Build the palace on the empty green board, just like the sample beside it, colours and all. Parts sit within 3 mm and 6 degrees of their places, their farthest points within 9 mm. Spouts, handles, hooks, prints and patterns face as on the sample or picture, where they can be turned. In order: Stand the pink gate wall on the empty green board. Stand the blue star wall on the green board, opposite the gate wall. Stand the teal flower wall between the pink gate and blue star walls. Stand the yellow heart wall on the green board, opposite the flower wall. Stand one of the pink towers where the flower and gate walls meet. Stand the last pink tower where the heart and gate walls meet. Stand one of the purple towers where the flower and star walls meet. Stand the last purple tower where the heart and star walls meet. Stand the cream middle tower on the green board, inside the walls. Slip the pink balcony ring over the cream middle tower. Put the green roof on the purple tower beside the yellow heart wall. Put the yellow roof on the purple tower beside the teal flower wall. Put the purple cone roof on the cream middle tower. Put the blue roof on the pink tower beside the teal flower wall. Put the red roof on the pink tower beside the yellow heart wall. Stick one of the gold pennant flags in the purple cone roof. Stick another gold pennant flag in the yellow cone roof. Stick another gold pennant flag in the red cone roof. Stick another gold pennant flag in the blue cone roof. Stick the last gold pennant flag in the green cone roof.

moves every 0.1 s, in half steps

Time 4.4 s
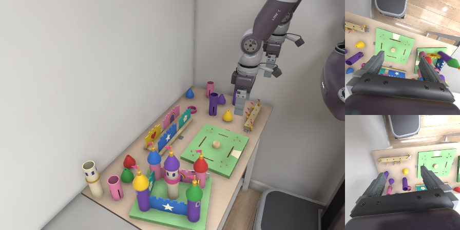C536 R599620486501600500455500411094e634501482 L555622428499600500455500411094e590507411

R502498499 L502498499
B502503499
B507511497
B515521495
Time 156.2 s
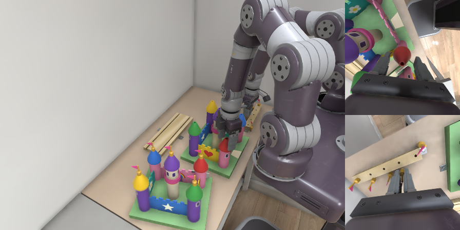C536 R588685497500600500429500429012e602563474 L544659422500600500532500405064e551537398

R473436469500520500500 L472430480
R459428455500530500500 L456430471
R452426446498534501500 L441432457
R450428445498534501500 L430436448
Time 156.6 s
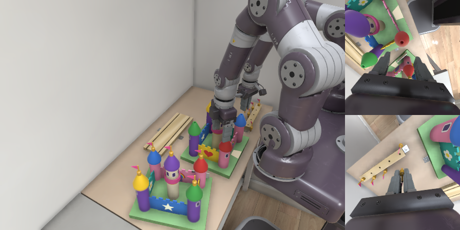C536 R580670489500600501417500444012e600550463 L535644416500600501532501405064e550527384

R450430445498536501500 L424442439
R452432445498536501500 L422450433
R452434445498536501500 L422454431
R452436445498536501500 L424458426
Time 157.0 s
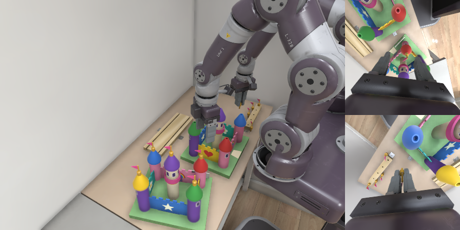C536 R569655478500600501405501469012e599540451 L518633403501600501532501405064e549522372

R450436445498536501500 L427462421
R452438445496536501500 L428464419
R452438446496536501500 L432464418
R450436447498536501500 L436466418
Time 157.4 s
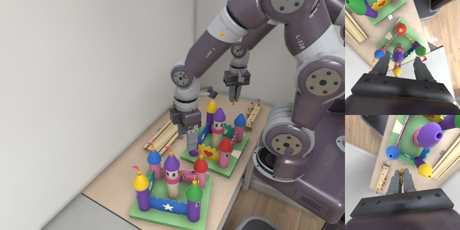C536 R558642467500600500400500495012e600534442 L502625386500600501532501405064e548520365

R450436447498536501500 L444476422498500501500
R452440446498536501500 L452488428
R455450450498534501500 L459506434
R459466455498530501500 L465524440
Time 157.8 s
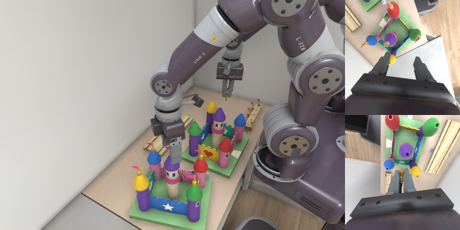C536 R548629456500600500402500522012e600530435 L491623371501600501532501405064e543521362

R468492467498524501500 L472542448
R479514475498516501500 L477558457
R489526487501508502500 L482576466
R496526495501504502500 L489588474
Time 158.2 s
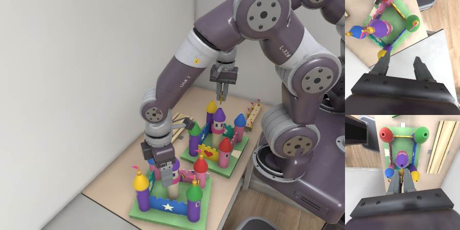C536 R542631450500600500406500534012e596532434 L485636362501600500532500405064e531526360

R502518499 L494592483
L499586490
L501566496
L501544497
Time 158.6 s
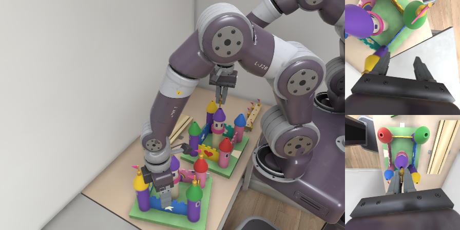C536 R542634450500600500406500535012e595533434 L484654359501600500532500405064e518536359

L504520499
hold
hold
R502498499 L502500499
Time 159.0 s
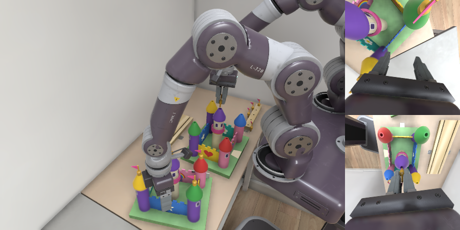C536 R542633450500600500406500535012e595533434 L484656359500600500532500405064e517537359

hold
hold
hold
R505498503 L505496503
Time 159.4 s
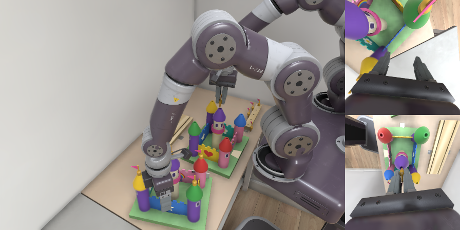C536 R542633450500600500406500535012e595533434 L484657359500600500532500405064e517538359

hold
hold
hold
R504500499
R504502501
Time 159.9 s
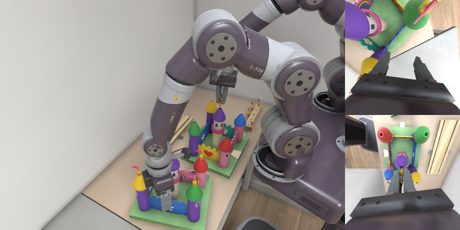C536 R542634450500600500406500535012e595533434 L484656359500600500532500405064e517538359

R503504501
R503506501
R503506501
R503506501
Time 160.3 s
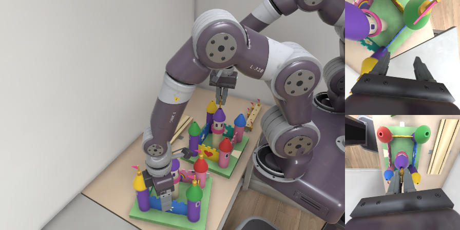C536 R542635450500600500406500535012e594533435 L484656359500600500532500405064e517538359

R504504499
R504504499
R503504501
R503506501
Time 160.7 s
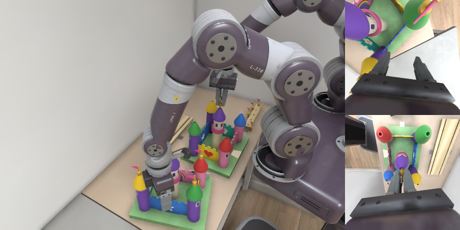C536 R542636450500600500406500535012e594534435 L484656359500600500532500405064e517538359

R503510501
R504512499
R503512501
R503512501
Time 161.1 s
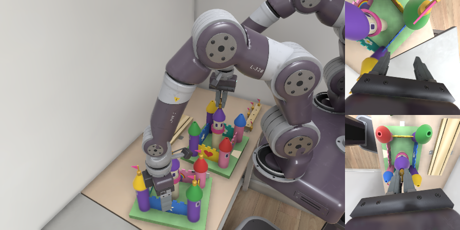C536 R542638450500600500406500535012e592535435 L484656359500600500532500405064e517538359

R503512501
R503510501
hold
hold
